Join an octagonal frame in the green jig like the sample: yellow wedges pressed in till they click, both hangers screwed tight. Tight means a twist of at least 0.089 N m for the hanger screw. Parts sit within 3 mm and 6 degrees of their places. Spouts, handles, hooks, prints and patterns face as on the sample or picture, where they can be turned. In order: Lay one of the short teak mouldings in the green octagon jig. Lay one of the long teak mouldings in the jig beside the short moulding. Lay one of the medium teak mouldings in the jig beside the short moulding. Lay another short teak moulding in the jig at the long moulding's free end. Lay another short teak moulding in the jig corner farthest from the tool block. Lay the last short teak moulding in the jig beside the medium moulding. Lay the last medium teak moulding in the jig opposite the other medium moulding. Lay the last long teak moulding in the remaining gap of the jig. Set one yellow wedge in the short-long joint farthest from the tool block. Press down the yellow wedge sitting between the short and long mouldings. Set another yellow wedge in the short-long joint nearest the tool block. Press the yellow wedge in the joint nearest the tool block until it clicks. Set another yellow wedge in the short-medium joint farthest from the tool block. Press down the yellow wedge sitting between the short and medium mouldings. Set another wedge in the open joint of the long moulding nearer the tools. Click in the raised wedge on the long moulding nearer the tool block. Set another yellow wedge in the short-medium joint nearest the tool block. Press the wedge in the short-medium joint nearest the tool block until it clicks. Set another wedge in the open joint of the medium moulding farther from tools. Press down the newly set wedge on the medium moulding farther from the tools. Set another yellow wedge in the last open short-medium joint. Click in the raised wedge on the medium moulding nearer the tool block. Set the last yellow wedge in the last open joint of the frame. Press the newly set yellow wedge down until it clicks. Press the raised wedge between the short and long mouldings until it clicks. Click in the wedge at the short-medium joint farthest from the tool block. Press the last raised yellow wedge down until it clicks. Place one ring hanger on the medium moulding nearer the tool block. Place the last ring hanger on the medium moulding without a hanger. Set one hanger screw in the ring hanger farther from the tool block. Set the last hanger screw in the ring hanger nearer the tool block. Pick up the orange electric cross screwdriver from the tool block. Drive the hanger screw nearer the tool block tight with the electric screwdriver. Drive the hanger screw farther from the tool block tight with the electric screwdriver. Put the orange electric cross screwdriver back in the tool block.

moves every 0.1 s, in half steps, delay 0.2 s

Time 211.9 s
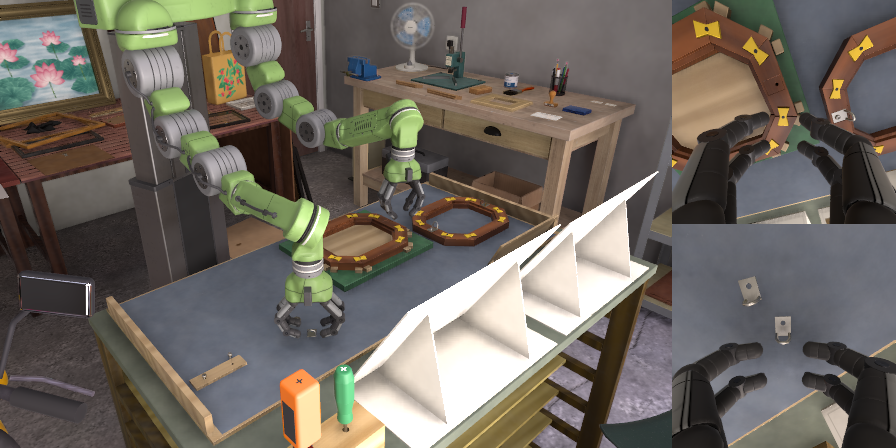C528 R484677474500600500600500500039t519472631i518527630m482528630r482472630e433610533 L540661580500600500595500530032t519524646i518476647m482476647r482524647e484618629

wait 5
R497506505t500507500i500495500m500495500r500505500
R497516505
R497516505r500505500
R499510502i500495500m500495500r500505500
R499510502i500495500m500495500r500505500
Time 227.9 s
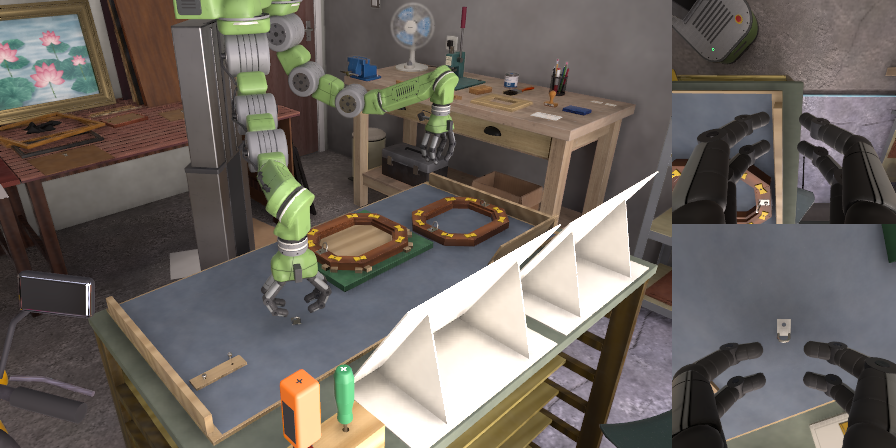C528 R476674486500600501597500522039t519472631i518528631m482528630r482472630e456609560 L581661678500600500578500563032t519524646i518476647m482476647r482524647e511618703

hold
R499496502498500501500
hold
hold
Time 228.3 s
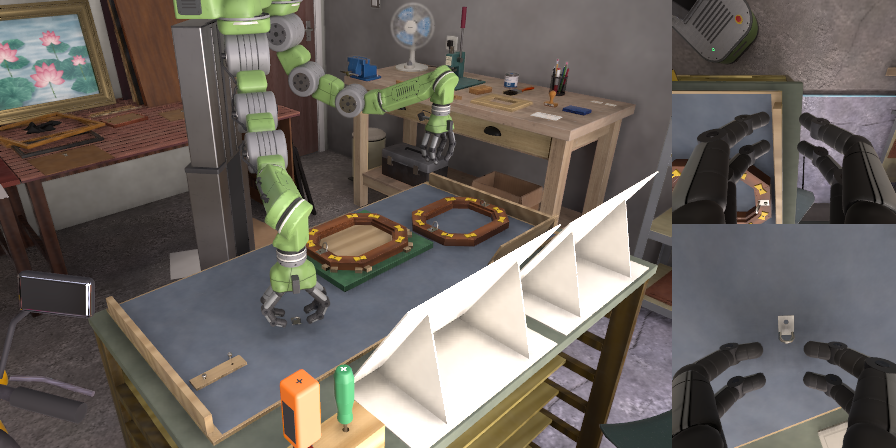C528 R476677484500600500598500520039t519472631i518528631m482528630r482472630e456609559 L581661678500600500578500563032t519524646i518476647m482476647r482524647e511618704

hold
hold
R499498504
R500496506
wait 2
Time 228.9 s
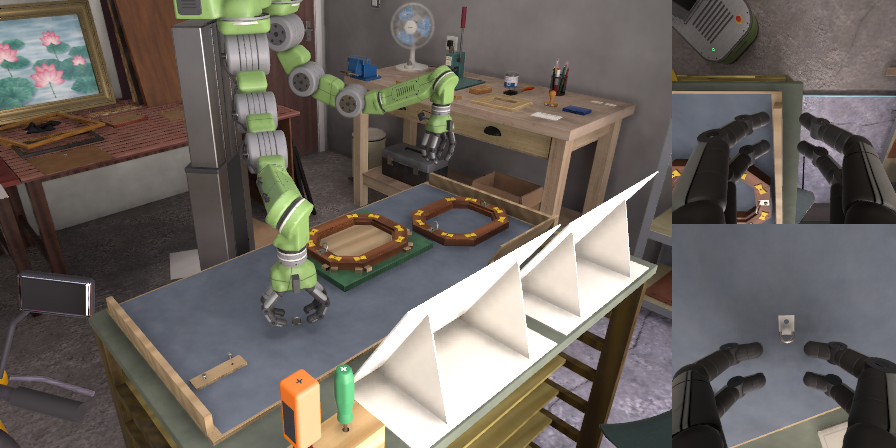C528 R476677484500600500598500520039t519472631i518528631m482528630r482472630e456610559 L581661678500600500578500563032t519524646i518476647m482476647r482524647e511618703

hold
R499498502
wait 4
R499506504t500507499i500495499m500495500r500505500
R501514504
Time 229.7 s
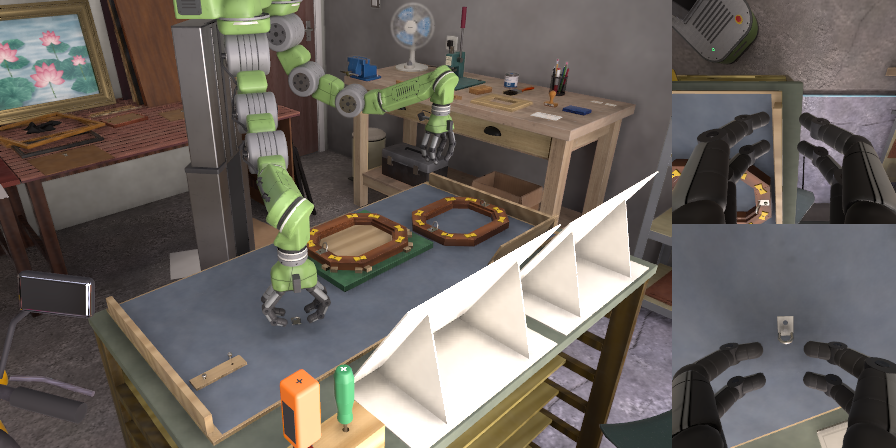C528 R476677485500600500598500520039t519472631i518528631m482528630r482472630e456610560 L581661678500600500578500563032t519524646i518476647m482476647r482524647e511618703

R501516504t500506500i500495500
R501512504i500495500m500495500r500505500
R499512504i500495500m500495500r500505500
R499514504i500495500m500495500r500505500
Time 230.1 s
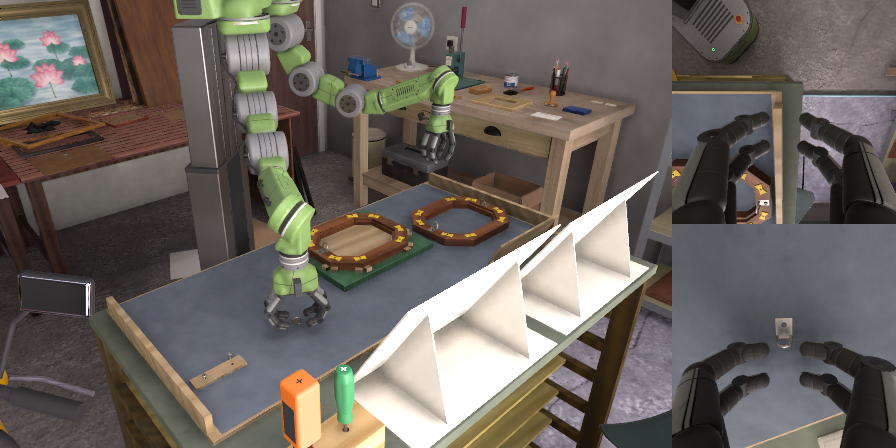C528 R476680485500600500598500520028t519479630i518523630m482524630r482476630e456610560 L581661678500600500578500563032t519524646i518476647m482476647r482524647e511618703

R497508503501502498500t500502500i500495500m500495500r500505500
Rt500503500i500495500m500495500r500505500
R499496502500500500500t500504500i500495500m500495500r500505500
R499500504t500504500i500495500m500495500r500505500
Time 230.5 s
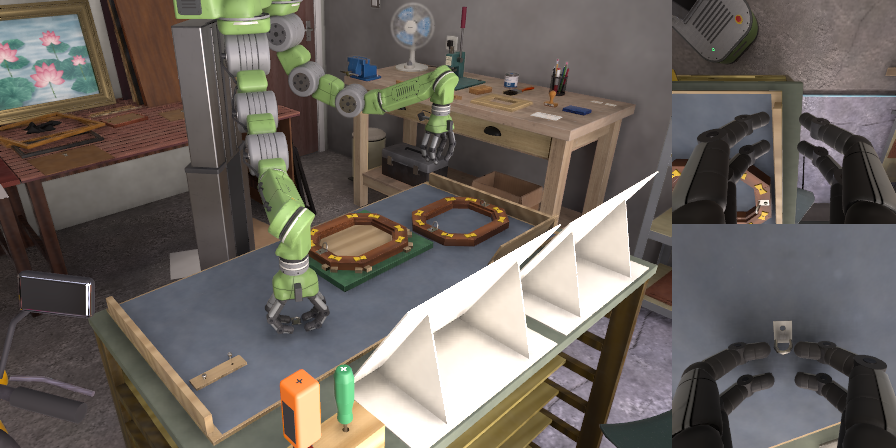C528 R476682485501600500598499520021t519480631i518517631m482518630r482482630e456611559 L581661678500600500578500563032t519524646i518476647m482476647r482524647e511618703

Rt500504500i500495500m500495500r500505500
Rt500499500i500499500m500498500r500502500
Rt500501499i500497498m500498499r500502499
Rt500502498i500495497m500497498r500503498
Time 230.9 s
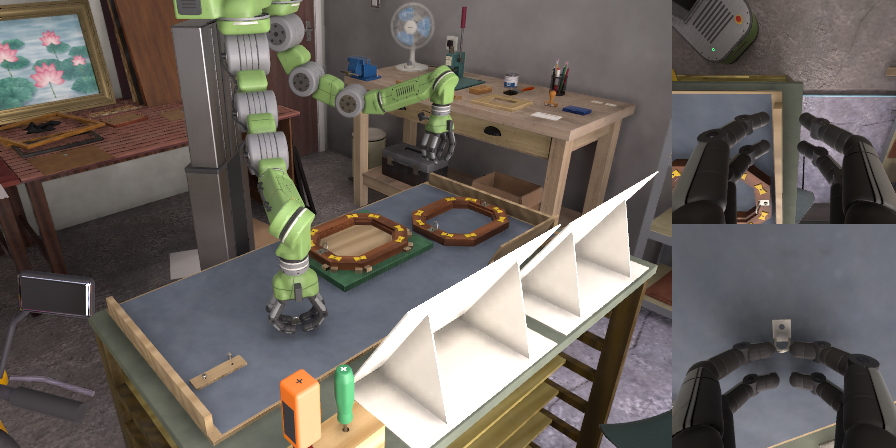C528 R476682485500600500598500520014t519483631i518514631m482513630r482488630e456610559 L581661678500600500578500563032t519524646i518476647m482476647r482524647e511618703

Rt500503498
Rt500505498i500494497m500496498r500504498
Ri500493497
hold
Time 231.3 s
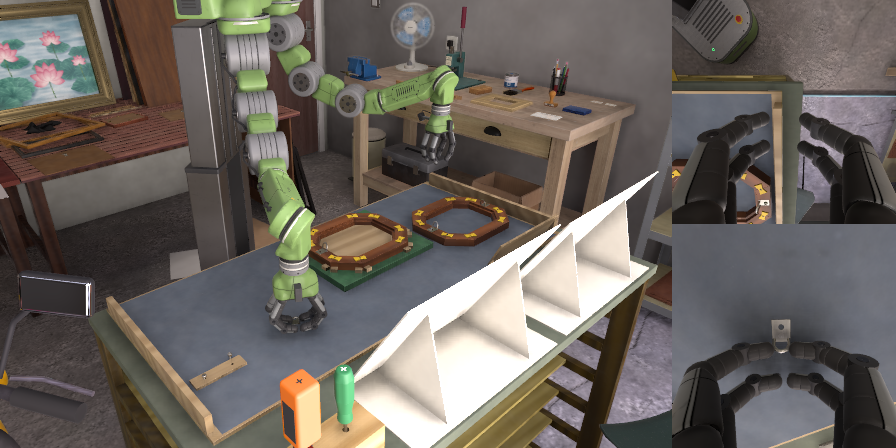C528 R476683485500600500598500520014t519483631i518513630m482510629r482490629e456610559 L581661678500600500578500563032t519524646i518476647m482476647r482524647e511618703

Rm500499500r500501500
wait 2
R499484502
R500468506
R504442515498504501500
R513428532500510500500
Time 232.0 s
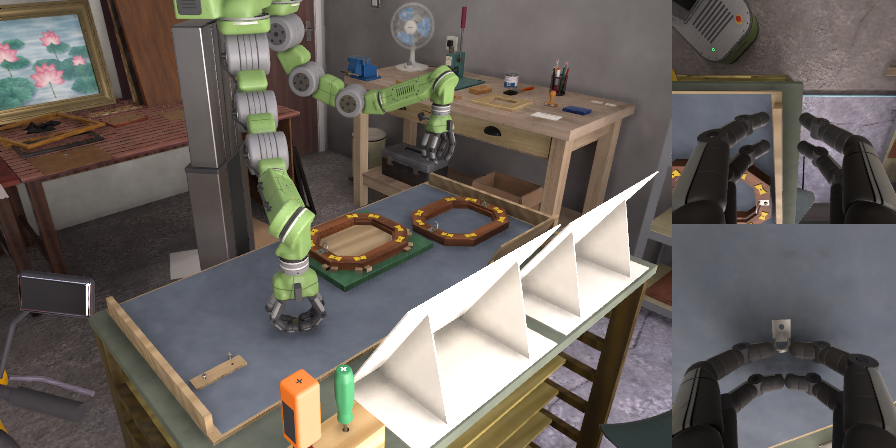C528 R476682485500600501598500520014t519483631i518513631m482508628r482492628e456610559 L581661678500600500578500563032t519524646i518476647m482476647r482524647e511618703

R526430555500516500500
R536450577500522500500
R548474601500530500500
R557488615502534499500
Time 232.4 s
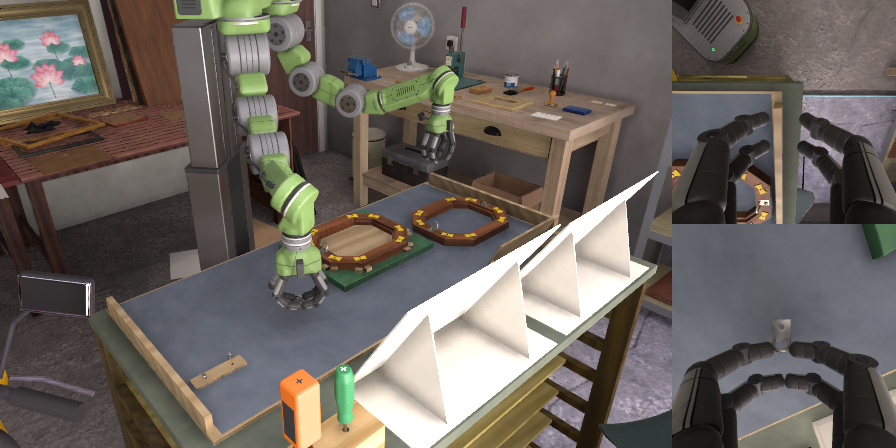C528 R479670490500600500599500514014t519483631i518513631m482508628r482492628e457613565 L581661678500600500578500563032t519524646i518476647m482476647r482524647e511618703

R561498624502536499500
R562498626502538499500
R562500626502538501500
R562498626502538499500
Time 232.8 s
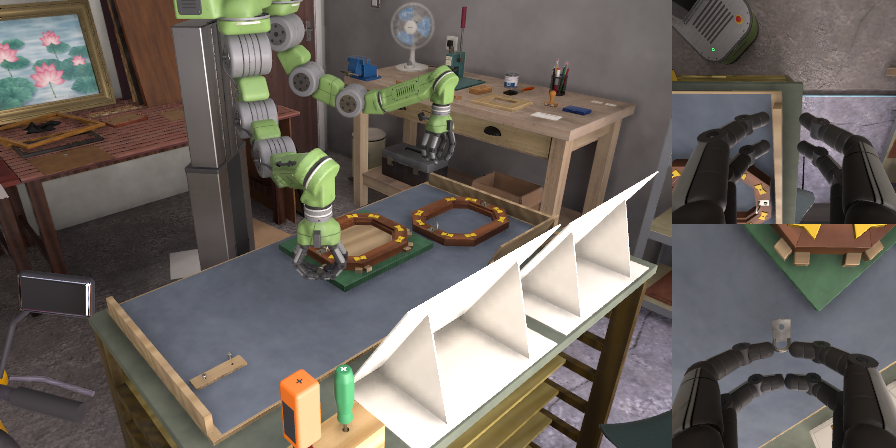C528 R490666512500600499600500492014t519483631i518513631m482508628r482492628e459622581 L581661678500600500578500563032t519524646i518476647m482476647r482524647e511618703

R562500626502538499500e503514570
R562500626502538499500
R562500626502538499500
R562502626502538499500
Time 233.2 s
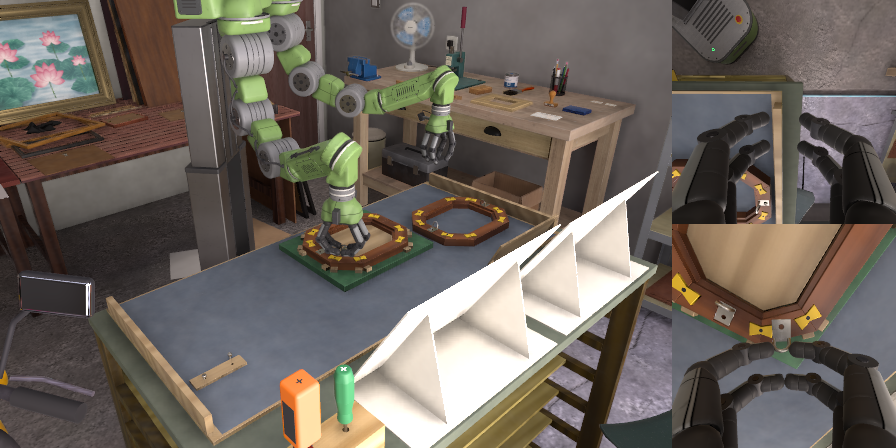C528 R503666537500600499594500465014t519483631i518513631m482508628r482492628e459627597 L581661678500600500578500563032t519524646i518476647m482476647r482524647e511618703

R564498626502538499500
R561498624502538499500
R554500614502534499500
R548500599502530499500
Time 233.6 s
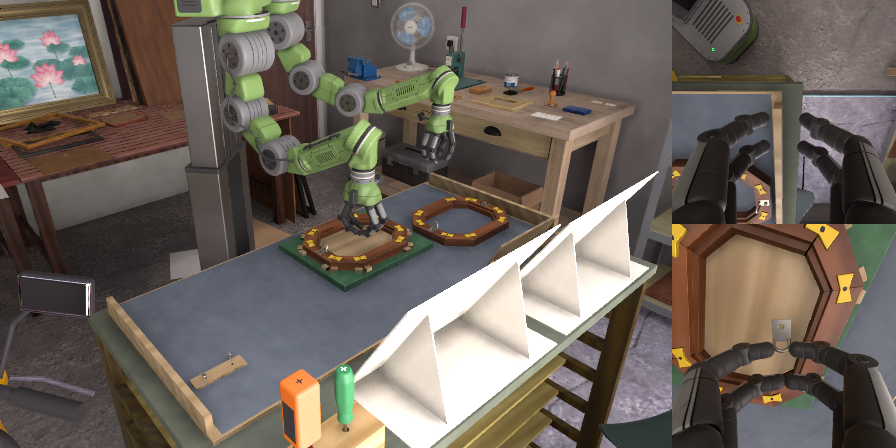C528 R516666562500600499581500442014t519483631i518513631m482508628r482492628e460630609 L581661678500600500578500563032t519524646i518476647m482476647r482524647e511617703

R535506575502522499500
R523512552502516499500
R512516528
R506518513
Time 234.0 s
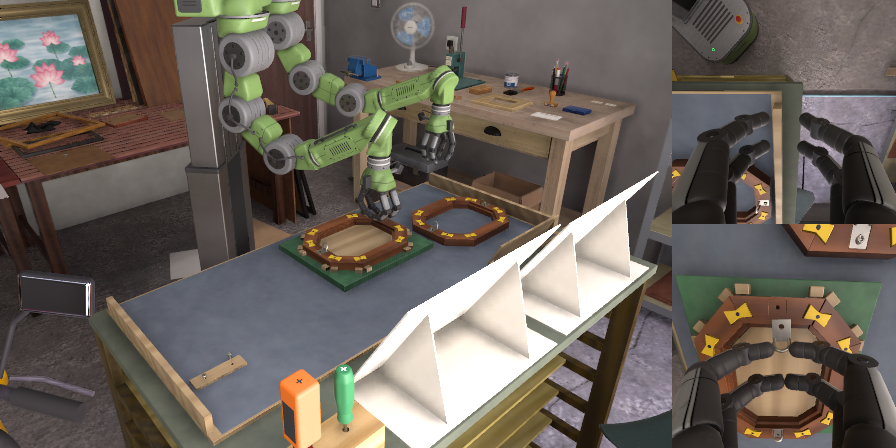C528 R526667582499600499567500426014t519483631i518513631m482508628r482492628e461632615 L581661678500600500578500563032t519524646i518476647m482476647r482524647e511617703

hold
hold
hold
hold
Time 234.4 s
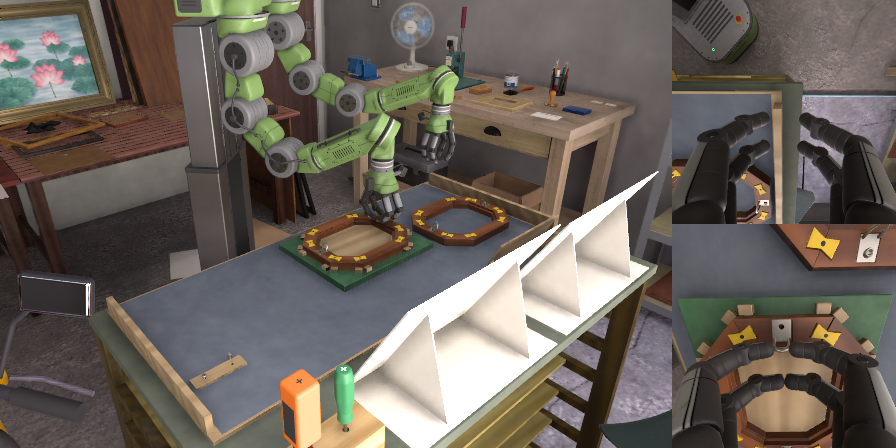C528 R528670586499600500565500424014t519483631i518513631m482508628r482492628e462635616 L581661678500600500578500563032t519524646i518476647m482476647r482524647e511618703

hold
R498500501
hold
hold
R496498501
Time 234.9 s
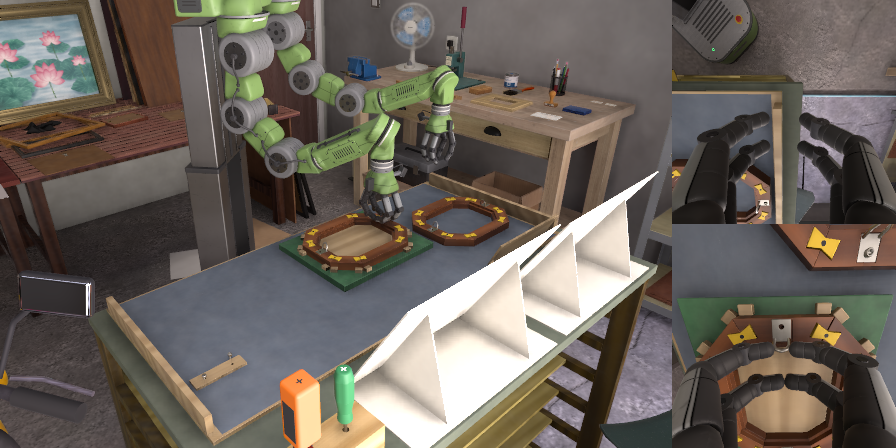C528 R528671586499600500565500424014t519483631i518513631m482508628r482492628e462635615 L581661678500600500578500563032t519524646i518476647m482476647r482524647e511618703

R496498501
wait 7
R498502499
R497506497500502500500
R497504497e498496501 Le502500499
